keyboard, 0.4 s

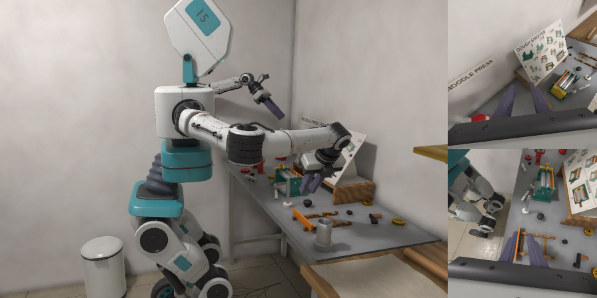R 280 402 1035, -13 83 55, 97 0 24, 28. L 287 242 1638, 65 71 -28, -39 0 -92, 40. Base. Camera 536, 0 24 97, 100 1 0

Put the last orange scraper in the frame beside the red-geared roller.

R> a4 f33 s24
